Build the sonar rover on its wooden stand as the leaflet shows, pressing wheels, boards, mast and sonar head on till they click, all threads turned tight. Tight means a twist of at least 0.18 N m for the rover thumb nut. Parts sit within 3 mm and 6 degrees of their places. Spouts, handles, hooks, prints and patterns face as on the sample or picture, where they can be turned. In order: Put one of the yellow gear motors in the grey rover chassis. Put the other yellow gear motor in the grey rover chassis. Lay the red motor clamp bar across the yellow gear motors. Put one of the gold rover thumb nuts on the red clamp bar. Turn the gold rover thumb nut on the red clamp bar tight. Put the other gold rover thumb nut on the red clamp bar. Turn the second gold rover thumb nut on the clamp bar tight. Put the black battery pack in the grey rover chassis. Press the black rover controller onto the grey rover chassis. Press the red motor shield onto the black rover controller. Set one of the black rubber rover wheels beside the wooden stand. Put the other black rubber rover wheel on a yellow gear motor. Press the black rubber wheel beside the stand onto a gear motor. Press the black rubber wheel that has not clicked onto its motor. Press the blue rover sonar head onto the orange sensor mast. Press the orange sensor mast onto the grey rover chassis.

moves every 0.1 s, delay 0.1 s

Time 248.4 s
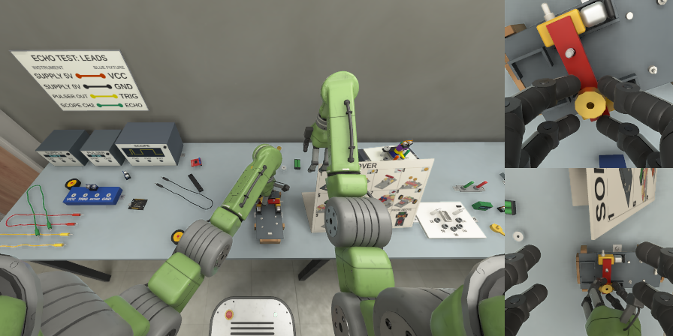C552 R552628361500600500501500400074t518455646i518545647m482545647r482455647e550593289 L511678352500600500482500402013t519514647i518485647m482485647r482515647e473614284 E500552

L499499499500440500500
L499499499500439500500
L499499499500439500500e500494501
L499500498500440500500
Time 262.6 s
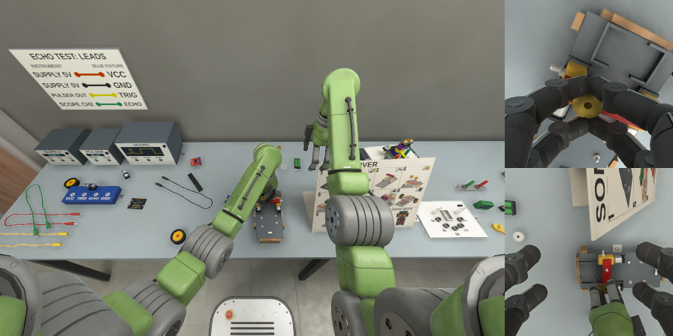C552 R552626362500600500501500400074t518455646i518545647m482545647r482455647e550591289 L511677352500600500592500539000t519505646i518495646m482495645r482505646e473623284 E500552

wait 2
Li500519490
Lt500493496i500513493m500511494r500487493
Lt500502499i500501498m500500499r500499498
Lt500508500i500492500m500492501r500508500
Lt500508501i500491501m500491502r500508501
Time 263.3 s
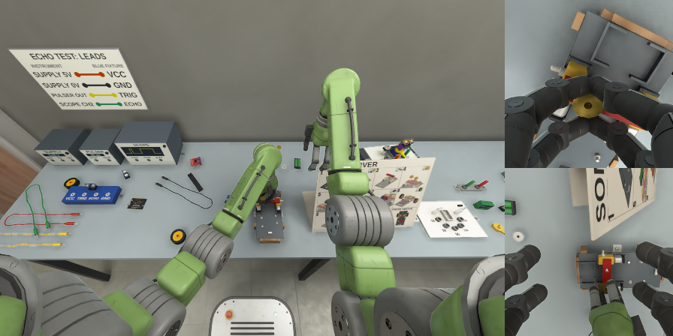C552 R552626362500600500501500400074t518455646i518545647m482545647r482455647e550591289 L511677351500600500592500539000t519507646i518494646m482494645r482507646e473623284 E500552

Lr500507501
Lm500496501
L500500499
L500500499501498500500
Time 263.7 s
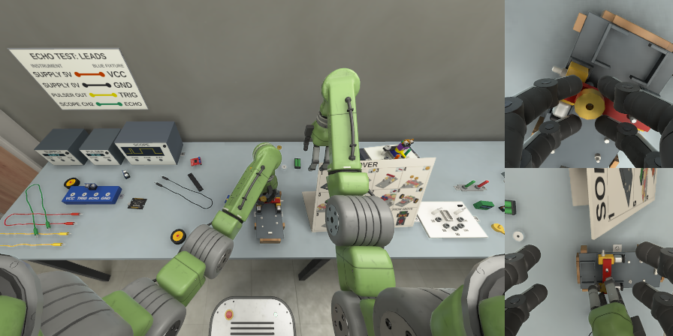C552 R552626361500600500501500400074t518455646i518545647m482545647r482455647e550591289 L511677351500600500592500540012t519514647i518486647m482486647r482514647e473623284 E500552

L500499499501486500500
L499498499500471500500
L499497499500455500500
L499498499500445500500
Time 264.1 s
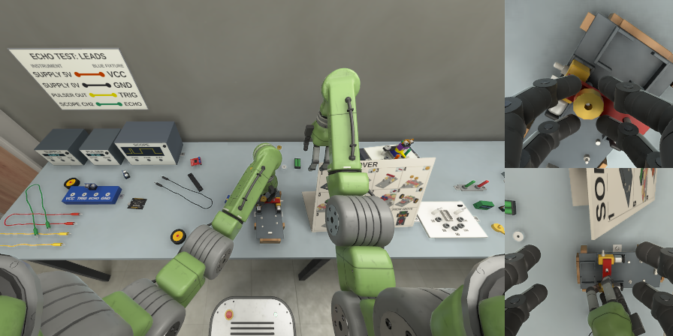C552 R552626361500600500501500400074t518455646i518545647m482545647r482455647e550591289 L511677352500600500578500563012t519514647i518486647m482486647r482514647e473622284 E500552

L500498499500441499500
L500499499500439499500
L499499499500439500500
L499499499500440500500
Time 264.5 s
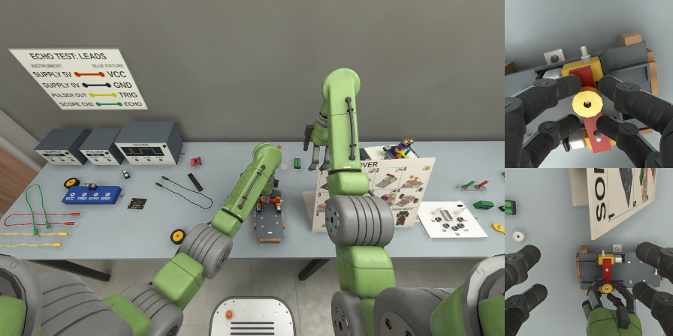C552 R552626361500600500501500400074t518455646i518545647m482545647r482455647e550591289 L511677352500600500505499600012t519514647i518486647m482486647r482514647e473619284 E500552

L499499499500440500500
L499500499500439499500
L499499499500439500500
L500499499500439500500
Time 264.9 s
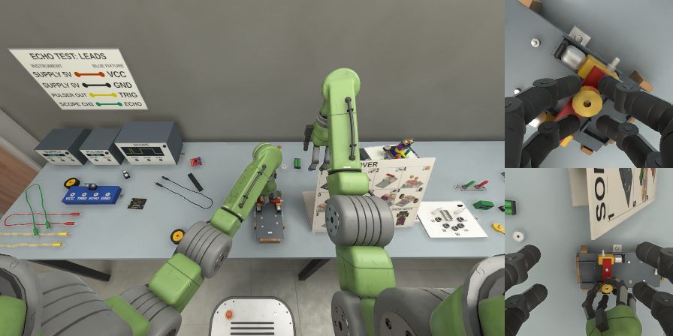C552 R552626361500600500501500400074t518455646i518545647m482545647r482455647e550591289 L511677352500600501435500576012t519514647i518486647m482486647r482514647e473616283 E500552

L500499499500439499500
L499500499500439499500
L499499499500440500500e500495502
L499499499500440500500
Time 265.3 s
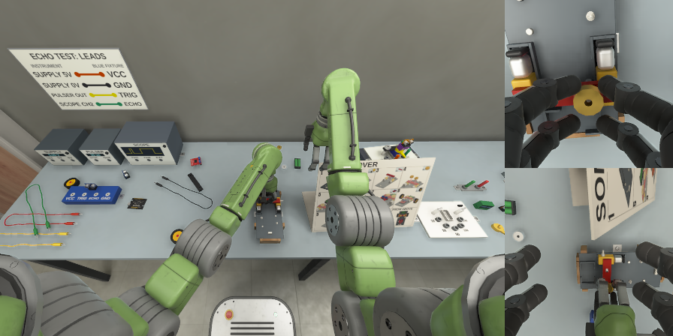C552 R552626361500600500501500400074t518455646i518545647m482545647r482455647e550591289 L511677352500600501401500490012t519514647i518486647m482486647r482514647e473612284 E500552

L500499499500440499500
L499499499500439499500
L499499499500439500500
L499499499500439500500
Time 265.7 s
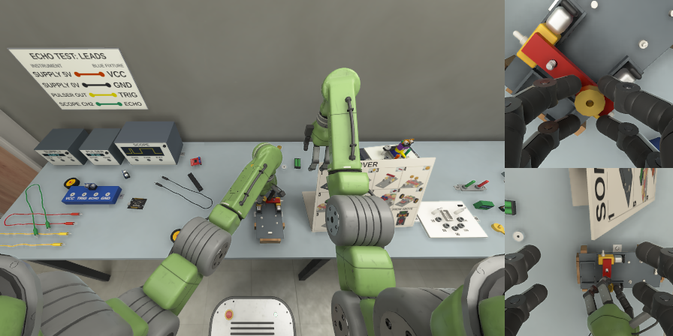C552 R552626361500600500501500400074t518455646i518545647m482545647r482455647e550591289 L511676352500600501443501418012t519514647i518486647m482486647r482514647e473609284 E500552

L500499499500440499500
L500499499500440499500e500498501
L499500498500439500500
Re500499502 L499499499500439500500e501500501
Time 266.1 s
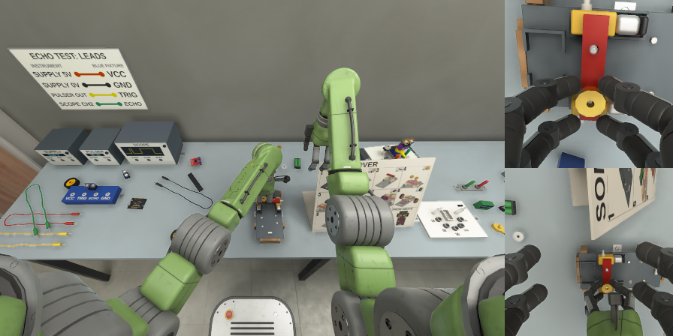C552 R552626361500600500501500400074t518455646i518545647m482545647r482455647e550591289 L511676352500600500514500401012t519514647i518486647m482486647r482514647e473607284 E500552

L499499499500439500500
L499499499500440499500
L500499499500440499500
L499500499500440500500
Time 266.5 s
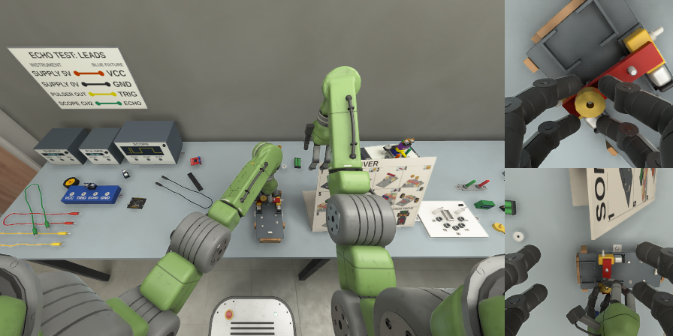C552 R552625361500600500501500400074t518455646i518545647m482545647r482455647e550590289 L511675352501600500589500455012t519514647i518486647m482486647r482514647e473603284 E500552

L499499499500449500500
L499499499500460500500
L499499499500477500500
L500500499500491500500
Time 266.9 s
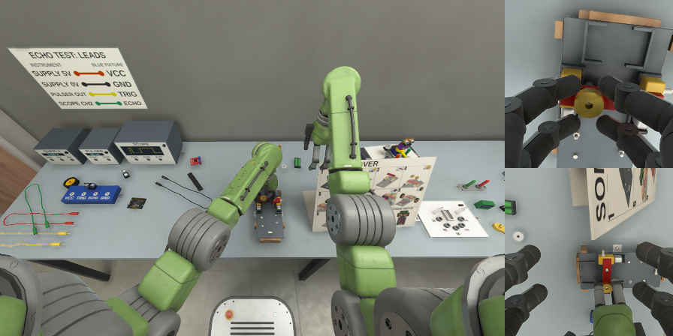C552 R552625361500600500501500400074t518455646i518545647m482545647r482455647e550590289 L511676352500600500598500520012t519514647i518486647m482486647r482514647e473601284 E500552

L500499499
hold
Lt500497500i500503500m500503500r500496500
Lt500494500i500505500m500506500r500494500
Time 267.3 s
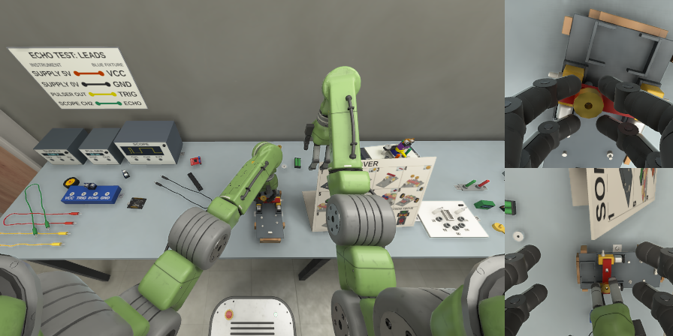C552 R552625361500600500501500400074t518455646i518545647m482545647r482455647e550590289 L511676352500600500597500523012t519514647i518486647m482486647r482514647e473601284 E500552

Li500506500
Lt500494500i500506500m500506500r500494500
Lt500495500i500506500m500506500r500494500
L499499498t500497499i500504498m500504498r500495498
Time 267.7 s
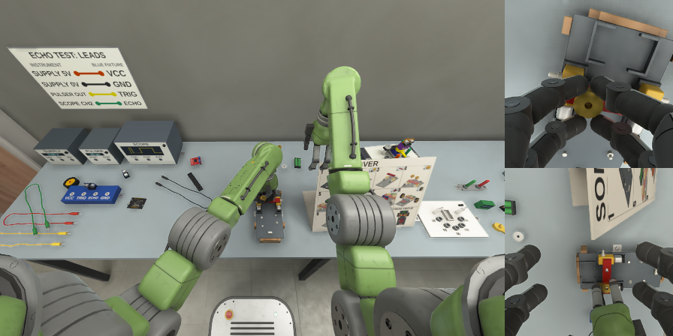C552 R552625361500600500501500400074t518455646i518545647m482545647r482455647e550590289 L511675352500600500597500523000t519507647i518493647m482492647r482508648e473601285 E500552

Re500499502 L499499498500502500500t500495497i500509495m500510495r500490495e500506500
L499500499500513500500r500491495
L499501499500528500500t500489495i500515493m500515493r500485493
L500501499500543500500t500485493i500520490m500520490r500480490
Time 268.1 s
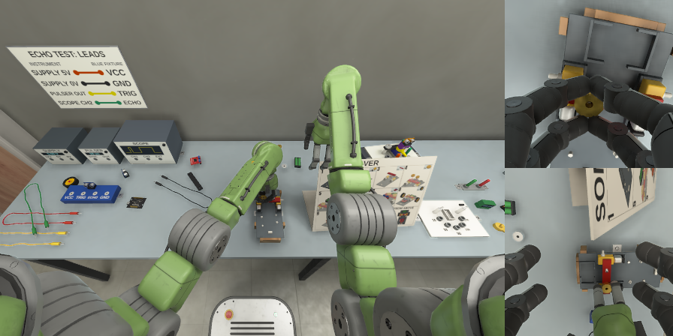C552 R552624362500600500501500400074t518455646i518545647m482545647r482455647e550589289 L511675351500600500600500504000t519506646i518494646m482494646r482506646e473602284 E500552

L499502498500552500500
L499501499500557500500
L499501499500558500500
L499500499500559500500
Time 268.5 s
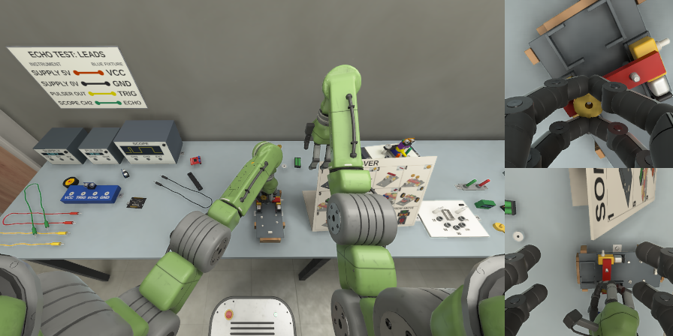C552 R552624362500600500501500400074t518455646i518545647m482545647r482455647e550589289 L511675351500600500575500433000t519505646i518494646m482495646r482506646e473605284 E500552

L499500499500559500500
L499500499500558500500
L499500499500558500500
L499500499500559500500
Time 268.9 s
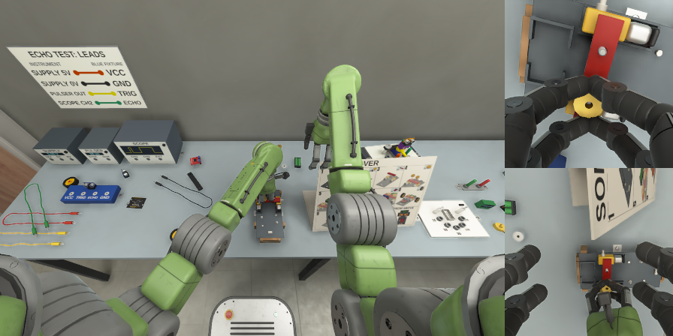C552 R552624362500600500501500400074t518455646i518545647m482545647r482455647e550589289 L511675351500600500501500400000t519505646i518494646m482495646r482506646e473608284 E500552

L499500499500558500500
L499500499500558500500
L499500499500558500500
L499500499500559500500
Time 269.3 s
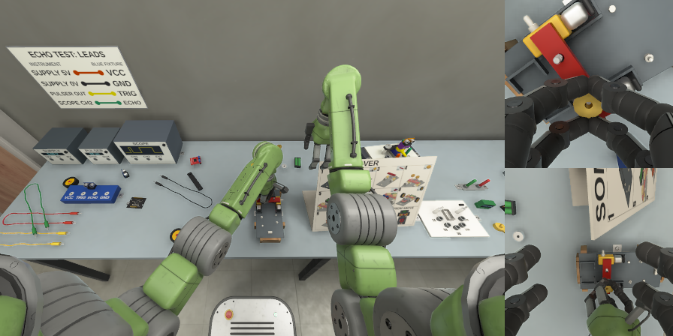C552 R552624362500600500501500400074t518455646i518545647m482545647r482455647e550589289 L511675351500600500435500424000t519504646i518494646m482495646r482505646e473610284 E500552

L499499499500559500500
L499499499500558500500
L500500499500558500500
L499500499500558500500
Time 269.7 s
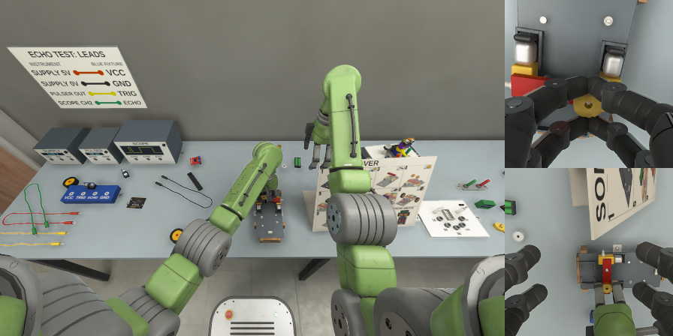C552 R552624361500600500501500400074t518455646i518545647m482545647r482455647e550589289 L511675351500600500400500507000t519504646i518494646m482495646r482505646e473614284 E500552

L499500499500558500500
L499499499500559500500
L499500499500558500500
L499500499500558500500
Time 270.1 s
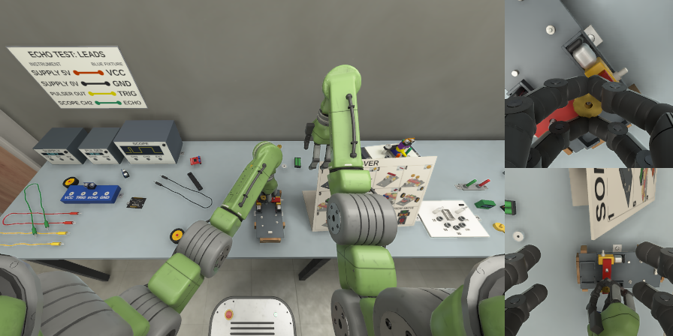C552 R552624361500600500501500400074t518455646i518545647m482545647r482455647e550589289 L511675351500600500438500578000t519504646i518494646m482495646r482505646e473616284 E500552

L499499499500558500500
L499499499500559500500
L499500499500559500500
L499500499501558500500
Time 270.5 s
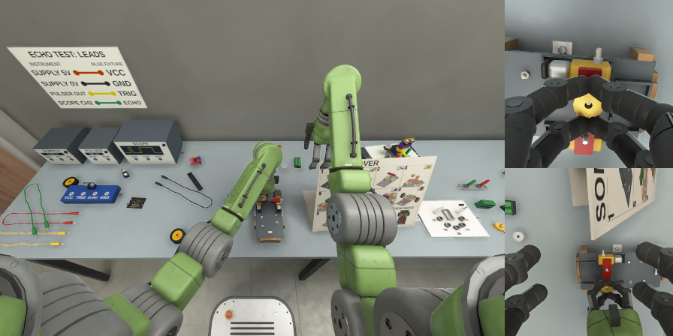C552 R552624361500600500501500400074t518455646i518545647m482545647r482455647e550589289 L511675351500600500516500599000t519504646i518494646m482495646r482505646e473619284 E500552

L499499499501558500500
L499499499500558500500
L499499499500556500500
L499500499500542500500
